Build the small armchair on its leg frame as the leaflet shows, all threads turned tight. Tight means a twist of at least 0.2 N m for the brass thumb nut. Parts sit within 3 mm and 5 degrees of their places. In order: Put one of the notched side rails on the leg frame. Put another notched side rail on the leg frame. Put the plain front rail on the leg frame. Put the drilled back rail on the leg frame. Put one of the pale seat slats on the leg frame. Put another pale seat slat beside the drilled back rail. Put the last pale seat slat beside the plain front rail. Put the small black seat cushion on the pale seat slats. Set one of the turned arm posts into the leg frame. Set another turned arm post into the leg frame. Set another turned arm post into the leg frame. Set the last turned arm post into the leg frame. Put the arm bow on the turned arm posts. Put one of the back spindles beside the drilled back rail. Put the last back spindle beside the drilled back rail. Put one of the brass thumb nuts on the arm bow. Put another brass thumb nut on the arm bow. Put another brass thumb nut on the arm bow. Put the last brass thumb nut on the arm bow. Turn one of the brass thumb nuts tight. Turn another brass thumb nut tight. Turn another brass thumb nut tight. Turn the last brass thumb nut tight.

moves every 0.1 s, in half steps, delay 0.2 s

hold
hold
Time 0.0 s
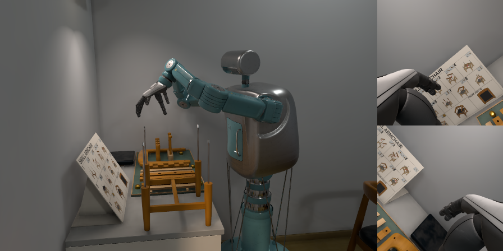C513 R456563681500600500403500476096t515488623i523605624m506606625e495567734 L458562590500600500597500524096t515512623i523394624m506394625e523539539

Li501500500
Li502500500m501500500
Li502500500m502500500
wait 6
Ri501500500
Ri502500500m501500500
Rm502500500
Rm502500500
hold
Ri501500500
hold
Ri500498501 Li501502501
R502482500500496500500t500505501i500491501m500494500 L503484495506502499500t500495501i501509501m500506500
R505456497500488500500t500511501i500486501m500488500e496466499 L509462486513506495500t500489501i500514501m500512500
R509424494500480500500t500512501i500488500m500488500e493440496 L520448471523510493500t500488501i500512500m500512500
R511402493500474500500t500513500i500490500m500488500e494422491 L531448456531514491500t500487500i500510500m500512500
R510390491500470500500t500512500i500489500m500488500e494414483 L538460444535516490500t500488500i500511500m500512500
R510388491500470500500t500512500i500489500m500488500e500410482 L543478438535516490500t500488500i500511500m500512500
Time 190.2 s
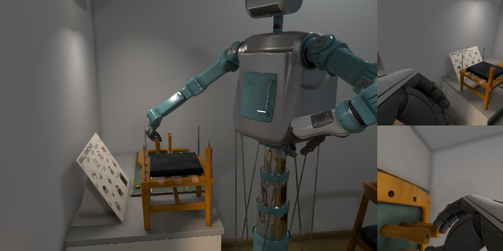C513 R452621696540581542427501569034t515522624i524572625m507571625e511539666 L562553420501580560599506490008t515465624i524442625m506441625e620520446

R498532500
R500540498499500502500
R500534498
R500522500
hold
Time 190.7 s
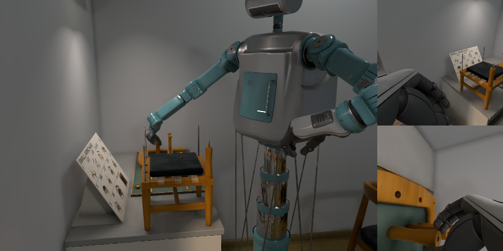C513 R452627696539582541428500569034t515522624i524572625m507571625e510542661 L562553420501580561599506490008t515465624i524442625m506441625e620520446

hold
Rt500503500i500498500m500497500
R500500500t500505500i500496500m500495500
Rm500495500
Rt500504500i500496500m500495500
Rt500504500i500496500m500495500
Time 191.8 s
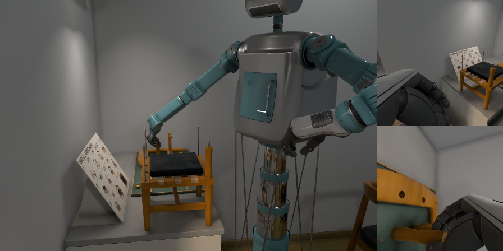C513 R452629696539582541427500569019t516529625i524564625m507563626e509544658 L562553420501580561599506490008t515465624i524442625m506441625e620520446

Ri500496500
Rt500503499i499500500
Rt500507498i499499499m500498499
Rt500508498
Ri500497499m499497499
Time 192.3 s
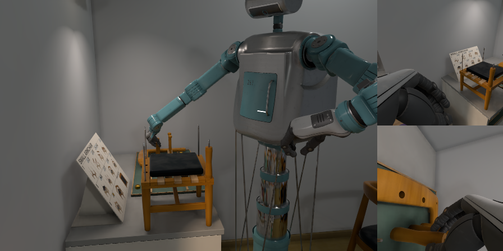C513 R452629696539582541427500569019t515528624i524560625m507563625e509544658 L562553420501580561599506490008t515465624i524442625m506441625e620520446

Rt500507499
Rt501508499i499496499m500496499
Ri499496499
Rt501508498i499495499m500495499
Rt500509498
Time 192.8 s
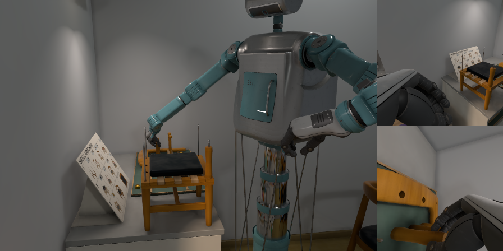C513 R452629696539582541427500569016t515531624i524560625m506563625e509544658 L562553420501580561599506490008t515465624i524442625m506441625e620520446

Rm499494498
Rt500510497
R500486500t501510497
R500458500i499495498
R499428494500498500500t501511497
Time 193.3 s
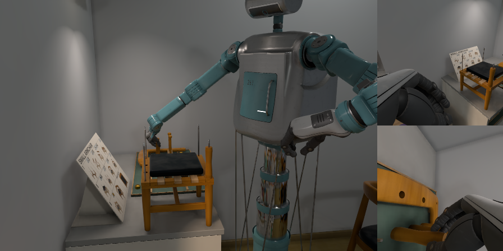C513 R452629696539582541427500569016t515530624i523560625m506562625e509544658 L562553420501580561599506490008t515465624i524442625m506441625e620520446

R502406483500496500500e512436575
R502402458500490500500t501512496i499494498m500493497
R504414429500482498500
R506428410500478498500
R506436402500476498500
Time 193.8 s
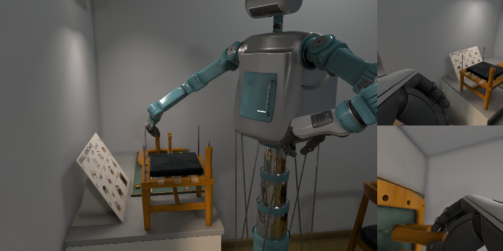C513 R452611692537582543425499566015t515531624i523559625m506562625e512532674 L562553420501580561599506490008t515465624i524442625m506441625e620520446

R505438400500474498500
R505438400500474498500
R506436402500474500500
R506436402500474500500
R506438402500474498500
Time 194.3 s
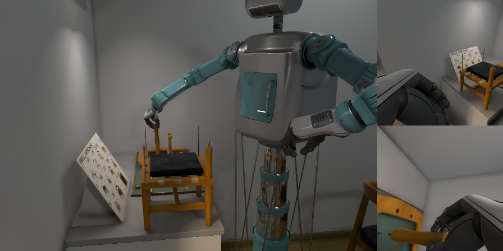C513 R453593668527582550412500547015t515531624i523559625m506562625e512525678 L562553420501580561599506490008t515465624i524442625m506441625e620520446

R506440402500474498500
R506438402500474500500e474504469
R506438402500472500500
R506438404500472500500
R506438404500474498500t500512497i500495498
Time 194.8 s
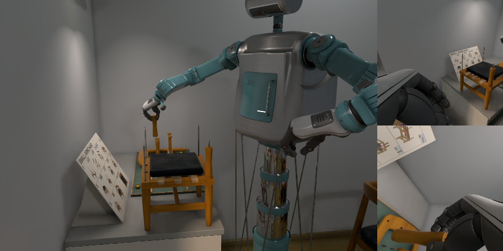C513 R454577642514582555403499525015t515531624i523559625m506562625e508526672 L562553420501580560599506490008t515465624i524442625m506441625e620519446

R506436402500474498500e451470450
R506438402500472500500e443436450
R507436406500472500500e447426449
R507438406500474498500e454434443
R507438406500474500500e461442437
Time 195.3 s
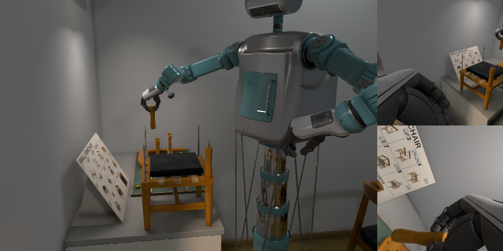C513 R455560617499582557400499499015t515531624i524558624m506562625e497521660 L562553420501580560599506490008t515465624i524442625m506441625e620520446

R504436404500474500500e468450434
R506438402500474498500e473450430
R506440402500474498500e478438431
R507444400498472500500e484426432
R507450398498472500500e492422430 Le500500498
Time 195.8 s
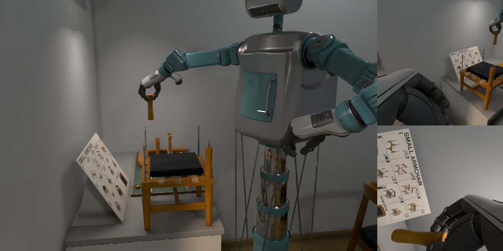C513 R456544591486582556403500475015t515531624i524558624m506562625e487506643 L562553420501580560599506490008t515465624i524442625m506441625e620519446

R506462394500472500500e497436427 Le500500500
R507472391500472500500e500466424
R507484389498472500500e504484421
R506496388498470500500
R506508388498470500500
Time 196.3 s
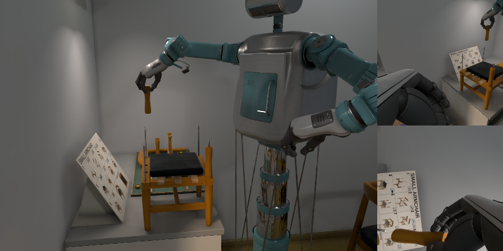C513 R458532564473582551412500452015t515531624i524558624m506562625e485490624 L562553420501580560599506490008t515465624i524442625m506441625e620520446

R507520389500472500500
R507528389500472500500
R505534390498472500500
R505536392498472500500
R506536394498472500500
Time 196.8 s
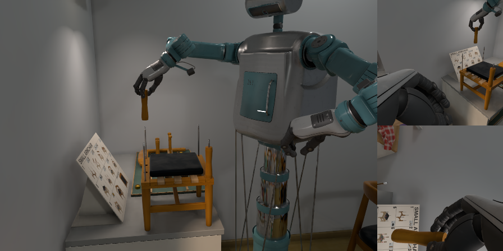C513 R459534534461582542427501431015t515531624i524558624m506562625e488492603 L562553420501580560599506490008t515465624i524442625m506441625e620519446

R505538408498476500500
R503540436498484500500
R500534465500490500500
R499518486
R500504498
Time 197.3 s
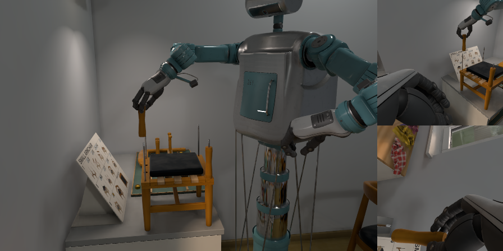C513 R460544509453582533443500418015t515531624i524558624m506562625e495498586 L562553419501580560599506490008t515465624i524442625m506441625e620519446

R500500502498500500500
hold
hold
R504502499495500497500
R508502498493500496500
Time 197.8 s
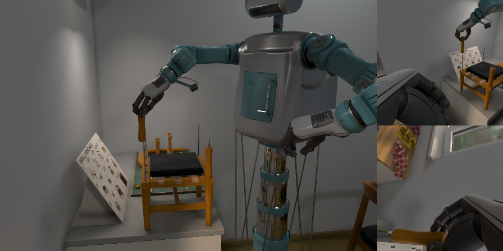C513 R460546507452582532445500417015t515531624i524558624m506562625e496500585 L562553420501580561599506490008t515465624i524442625m506441625e620519446

hold
hold
hold
hold
hold
R502502500
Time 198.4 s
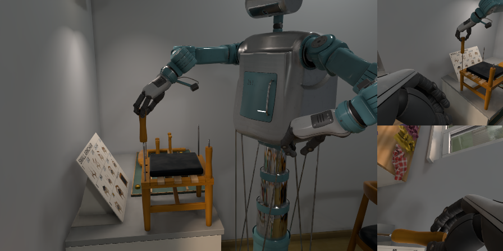C513 R461546507454584529445498417015t515531624i524558624m506562625e495500586 L562553420501580561599506490008t515465624i524442625m506441625e620519446

Ri499496499m500492496
hold
hold
R500500500500500498500
R500502502
R500506502
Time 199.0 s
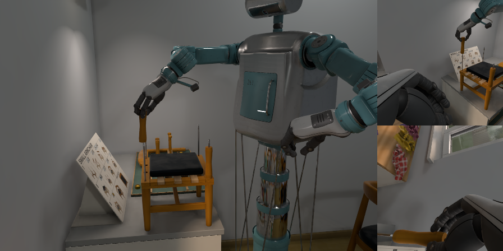C513 R462547507454584529445499417015t515530624i524558625m506562624e495500586 L562553420501580561599506490008t515465624i524442625m506441625e620519446

R500508500
R500508500
R502508500
hold
hold
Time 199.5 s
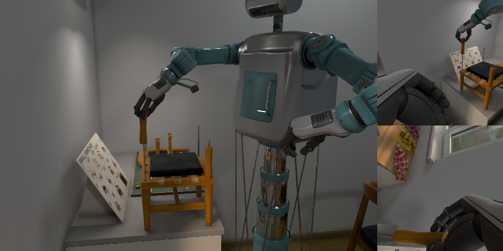C513 R462548507455584529445499417015t515530624i524558625m506562624e495501586 L562553420501580561599506490008t515465624i524442625m506441625e620519446

Rt502513496m500493497
hold
hold
R498518500
R498538500
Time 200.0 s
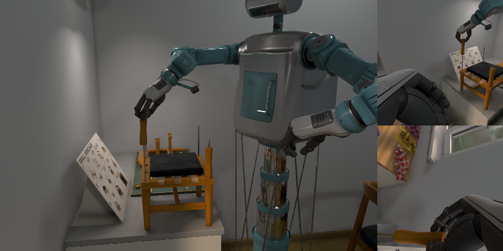C513 R462549507455584529445499417015t516530624i524559625m507562624e495502586 L562553420501580561599506490008t515465624i524442625m506441625e620519446

R500548500501502498500
R500554500
R498558500500500498500t501511497i499499500m499491497e503524497
R497560503500500498500t500510498i499499500m499495499
R495554503500500498500
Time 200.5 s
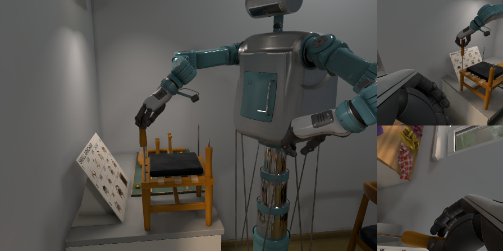C513 R462558507456585530444500417004t516538622i523555624m507558623e496506585 L562553420501580560599506490008t515465624i524442625m506441625e620519446

R493556506
R491556506500502498500
R491556506t499501499i501501500m500498499
R493556506t499502499m500497499
R493552506500500498500t499504499i500498500m500494499
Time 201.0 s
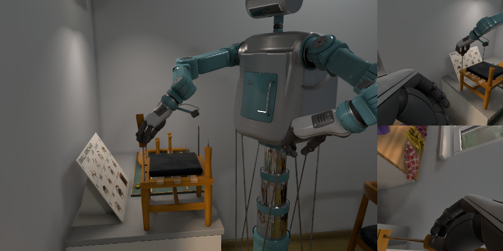C513 R462571506457586529444500417003t517540622i522554624m506560624e498513584 L562553419501580561599507490008t515465624i524442625m506441625e620520446

R495544505t499505499
R497534505m500494498e510528500
R497522505t499506498i500497499m499493497
hold
hold
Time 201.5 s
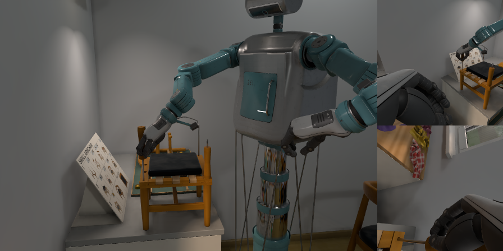C513 R462583507458586529444501417000t518541622i523553624m507560625e501520584 L562553419501580561599507490008t515465624i524442625m506441625e620520446

Rm500494498
hold
Rt499502499i499500500m500496498
Rt498493501i501507501m500503500
R499500502t498483503i502514502m500511501
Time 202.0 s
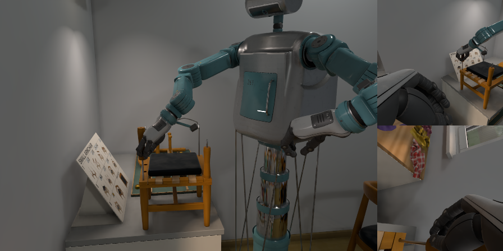C513 R462583507458586528445500417000t517542622i523553624m506558625e501521584 L562553419501580561599506490008t515465624i524442625m506441625e620519446

Rt498480502i501517501m500514501
hold
Rt500493500
hold
hold
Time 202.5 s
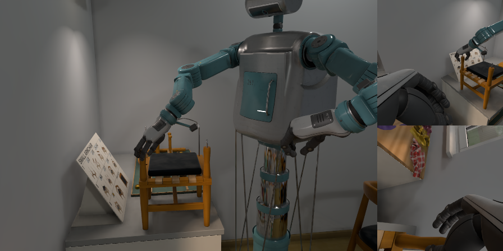C513 R461583507458586529444501417033t515523624i524571625m506572625e501521584 L562553420501580561599506490008t515465624i524442625m506441625e620519446

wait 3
Rt500504500i499499500m500498500
Rt500502500i500499500
Rt500504500i500498500
Rt500499500i500499500
hold
R500496500i500501500
R500472500
R500444500
R497416507500502500500
